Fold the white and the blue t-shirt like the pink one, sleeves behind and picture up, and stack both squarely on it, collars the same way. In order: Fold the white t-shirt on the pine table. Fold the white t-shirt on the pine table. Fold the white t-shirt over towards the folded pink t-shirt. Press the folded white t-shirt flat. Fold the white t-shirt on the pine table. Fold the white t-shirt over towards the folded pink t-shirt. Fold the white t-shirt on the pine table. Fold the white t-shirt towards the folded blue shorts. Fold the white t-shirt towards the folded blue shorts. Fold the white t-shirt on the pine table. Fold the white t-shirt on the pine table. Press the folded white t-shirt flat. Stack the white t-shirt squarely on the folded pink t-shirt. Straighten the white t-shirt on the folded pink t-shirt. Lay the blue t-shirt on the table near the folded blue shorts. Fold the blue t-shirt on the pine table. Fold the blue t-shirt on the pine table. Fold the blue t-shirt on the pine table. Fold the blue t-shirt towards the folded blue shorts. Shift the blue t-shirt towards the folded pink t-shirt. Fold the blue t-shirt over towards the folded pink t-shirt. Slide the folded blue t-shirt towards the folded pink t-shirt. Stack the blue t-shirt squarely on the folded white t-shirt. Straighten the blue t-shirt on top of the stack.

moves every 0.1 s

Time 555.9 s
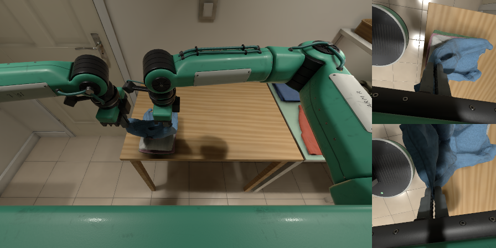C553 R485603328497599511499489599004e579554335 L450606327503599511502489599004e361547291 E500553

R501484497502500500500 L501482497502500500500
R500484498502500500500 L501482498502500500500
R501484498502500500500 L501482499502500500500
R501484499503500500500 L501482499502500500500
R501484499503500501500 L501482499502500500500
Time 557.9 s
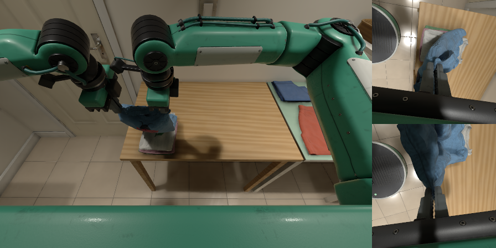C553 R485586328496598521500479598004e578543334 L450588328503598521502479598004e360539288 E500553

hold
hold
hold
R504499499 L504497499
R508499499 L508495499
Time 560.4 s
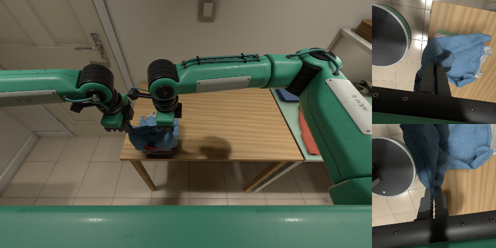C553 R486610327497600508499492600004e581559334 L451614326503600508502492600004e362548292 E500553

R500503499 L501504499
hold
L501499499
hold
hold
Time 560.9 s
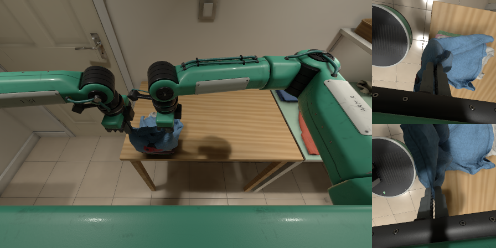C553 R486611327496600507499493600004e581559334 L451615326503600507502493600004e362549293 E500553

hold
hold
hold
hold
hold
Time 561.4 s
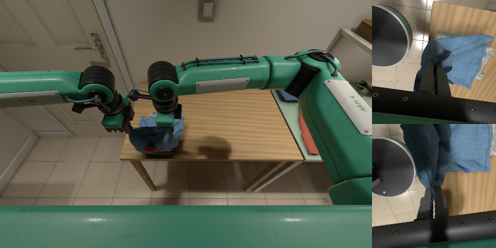C553 R486611327496600507499493600004e581559334 L451615326503600507502493600004e362549293 E500553

hold
hold
hold
hold
hold
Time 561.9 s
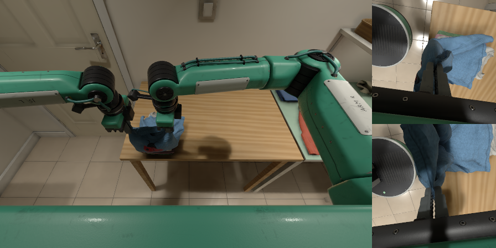C553 R486611327497600507499493600004e581559334 L451615326503600507502493600004e362549293 E500553

hold
hold
hold
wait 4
R501493501 L501493501
R501486503 L501486503501500500500
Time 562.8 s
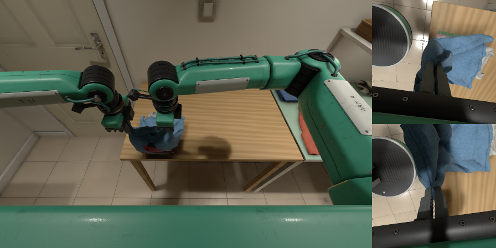C553 R486610327497600507499493600004e581559334 L451614327503600507502493600004e362549293 E500553

R501478506501500500500 L501478506
R501473509502500500500 L501473509502499500500
R501471510503500500500 L501471510502499500500
R500471511 L501471511502500500500
R500471512502499500500e499480499 L501471512503500500500
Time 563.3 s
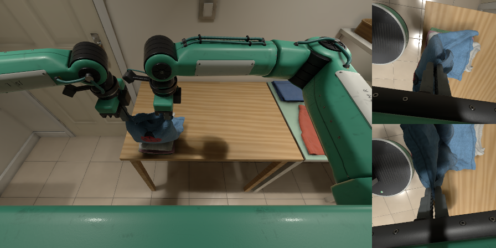C553 R486597332497599510499490599004e581551334 L451601332503599510502490599004e362544292 E500553

R501471512502499500500e500482499 L501471512
R501471513503500500500e500485499 L501471513502500500500
R501472514503500500500e500484498 L501472513502500500500
R501473515502500500500e499485498 L501473514503499500500e505489502
R501473515502500500500 L501473515503500500500e506487503
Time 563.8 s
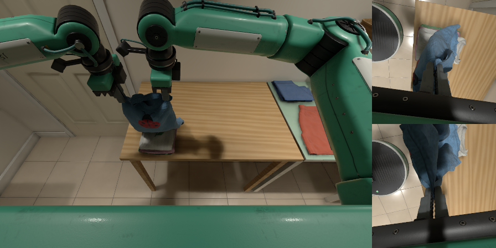C553 R486582340496599514498486599004e580541333 L451586339504599515501485599004e364537293 E500553

R501473515503500500500 L501473516503500500500
R501474516 L501474516
R501474518502500500500 L501474517502500500500
R501475518503500500500 L501474518503500501500
R501475518 L501475518
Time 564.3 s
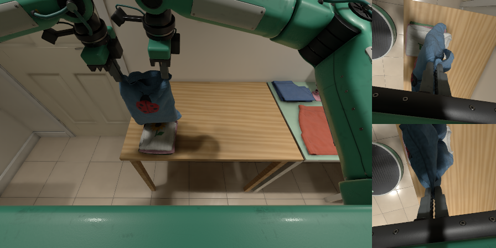C553 R485569349497598518499482598004e579535332 L450573349503598519502481598004e367532295 E500553

R501474518502500501500 L502474518502500500500
R501474518502500501500 L502474518502500500500
R502476518503500500500 L502475518503499500500
R503476518 L502476518
R504475518502500500500 L503475518502500500500
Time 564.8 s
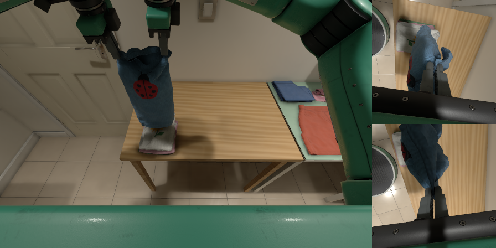C553 R486556359496598521499479598004e576529331 L451560359503598522501478598004e372527298 E500553

R504475519502500500500 L505475519502500500500
R505477518502499500500e495487497 L505476518502500500500e514488508
R504482515 L504481515
R504486510502500500500 L503486510
R502492505 L502492504501500500500
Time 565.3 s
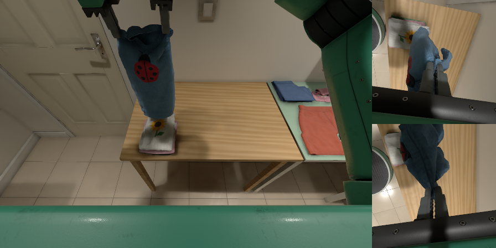C553 R487546368496597523499477597004e574523329 L452550368503597523501477597004e378522302 E500553

hold
L502499499
hold
hold
hold
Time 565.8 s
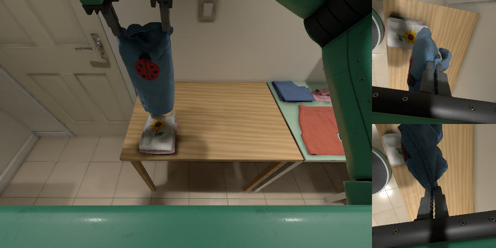C553 R487546369497597524499476597004e574523329 L452549368503597524501476597004e378522302 E500553

hold
hold
hold
hold
hold
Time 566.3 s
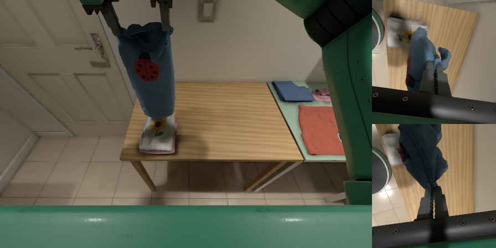C553 R487546369497597524499476597004e574523329 L452549368503597524501476597004e378522302 E500553

hold
hold
hold
hold
hold
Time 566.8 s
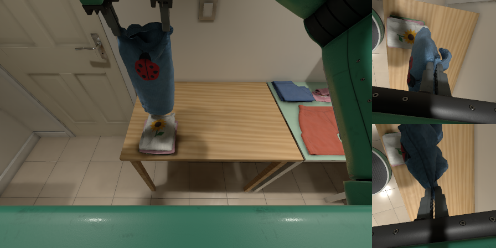C553 R487546369497597524499476597004e574523329 L452549368503597524501476597004e378522302 E500553

B502496500
B507487500
B513476500
B518465499
B522456499
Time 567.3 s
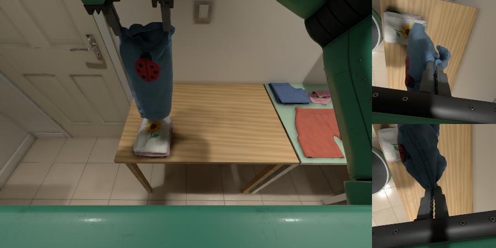C553 R488546369497597524499476597004e576523330 L453549369504597524501476597004e380522303 E500553

B526449499
B529444499
B530442499
B530442499
B529444498
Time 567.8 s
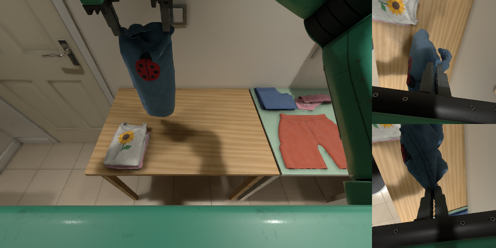C553 R487546369496597524499476597004e574523329 L452549368503597524501476597004e378522302 E500553

B527448498
B524455499
B519463499
R498498497500500500500 B514472499
B508483499
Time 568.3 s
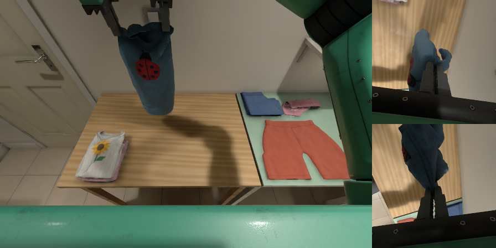C553 R487546368496597524499476597004e573523328 L452549368503597524502476597004e377522301 E500553

hold
hold
hold
hold
hold
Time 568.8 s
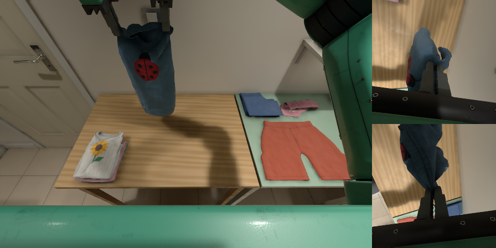C553 R487545369497597524499476597004e574523330 L452549368504597524501476597004e379522302 E500553

hold
hold
hold
hold
hold
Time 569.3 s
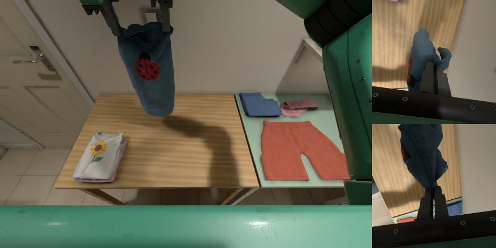C553 R487545369496597524499476597004e574523329 L452549368503597524501476597004e378522302 E500553

hold
hold
hold
R507500495500503501500 L507500499500503501500
R513501491500506501500e513495497 L513501500500506501500
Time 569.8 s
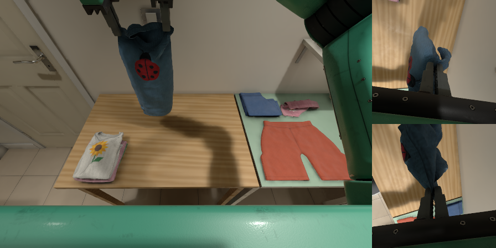C553 R488546368496597524501476597004e575523329 L453549368503597524503476597004e379522302 E500553

R521502488499509501500e522490493 L522502501499509501500
R525502485498512502500e525493493 L528502502499512502500
R527504484498514502500 L530503502499514502500
R527504484499514501500 L530504503499514502500
R525504484499514501500 L529504503499514501500
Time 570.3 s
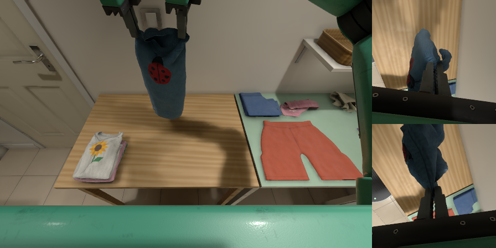C553 R500548362499597523522478595004e587521326 L466551370505598521525479595004e387522309 E500553

R524504485499514501500e523496492 L529504502499514501500
R524504486498514501500e523489488 L530504501500514501500
R524504485498514501500e522492489 L531504501500514501500
R524504486499514501500e520499492 L531504500499515501500
R523505487499514501500e519502493 L530505501499514501500
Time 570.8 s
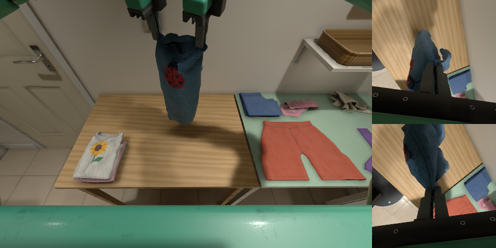C553 R512550355502598521546481587004e600518321 L482554372508598517549481585004e399523317 E500553

R521505488499514501500 L530505501500514501500
R520505488499514500500 L530505500500514500500
R519504488499514500500 L530504499500514500500
R519504489499514500500 L530505499500514500500
R518505489499514500500 L530504499500514500500
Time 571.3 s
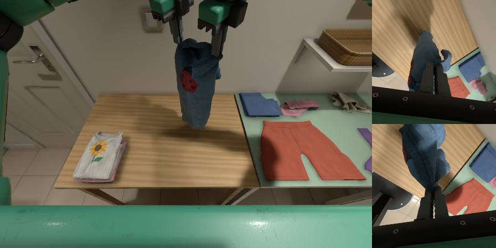C553 R523553350506598518567482572004e609518317 L498557373511598514569482570004e411524322 E500553

R517505489499514500500 L530504499500514500500
R517505489500514500500 L530505499500514500500
R516504489500514499500 L530505499500514499500
R516505490500515499500e510498493 L530505499500514499500
R515505490500515499500e510491489 L530505500501514499500
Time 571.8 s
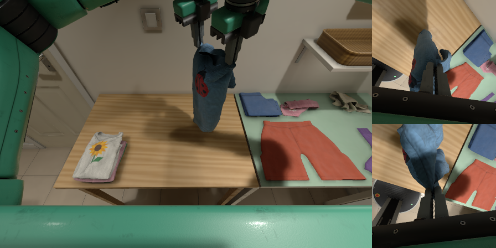C553 R532557345511598516583482553004e615518314 L514560373515598509585482550004e424527327 E500553

R516506490499514499500e510488487 L531506499501514499500
R516506490499514499500e510493489 L531506499500514499500
R516507492500514499500e510499492 L532507499500514499500
R516508493500514498500 L532508499500514498500
R517508493500513498500 L532508499501513498500
